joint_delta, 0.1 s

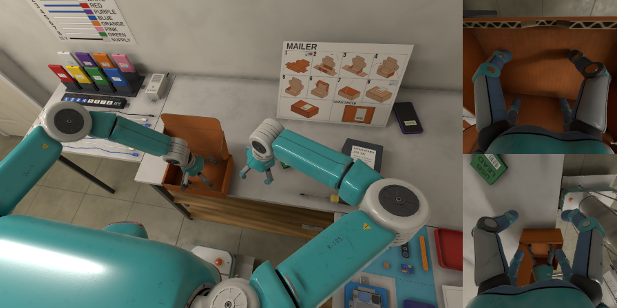R joints 67 66 -72 113 85 -71 -72, 428 -239 920, 6 16 -99, -68 73 8, 88, tips 0 -51 123, 50 0 123, 0 51 123, -51 0 123. L joints 100 7 -126 79 102 -30 42, 442 -21 790, 13 -14 -98, -69 70 -19, 110, tips 0 62 123, 61 0 123, 0 -62 123, -61 0 123. Torso joints 469. Base. Camera 93 -316 1653, 44 20 -87, 20 -97 -13

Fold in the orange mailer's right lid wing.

R500509503509500499526501t500500500i500500500m500500500r500500500 L507493494502484515525501t500500500i500500501m500500500r500500500 B500500500
